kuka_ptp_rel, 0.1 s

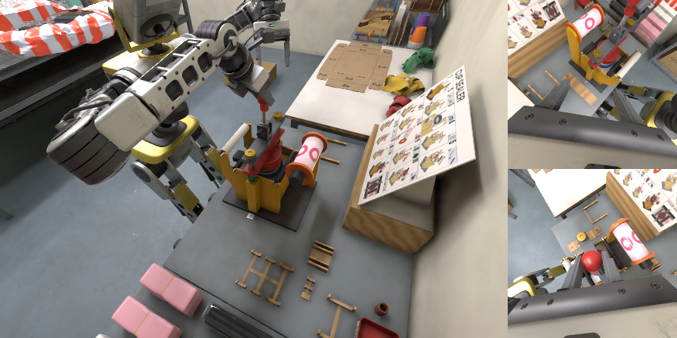R joints 112 37 -82 114 109 -69 12, 379 -3 403, 20 52 -83, 94 -35 0, 34. L joints 108 89 -72 136 121 -76 -5, 310 214 387, 33 -52 -79, -85 -53 -1, 79. Torso joints 377. Base. Camera 624 -506 749, -33 58 -74, 89 45 -5

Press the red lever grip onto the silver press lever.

R: GRIP(24.2)
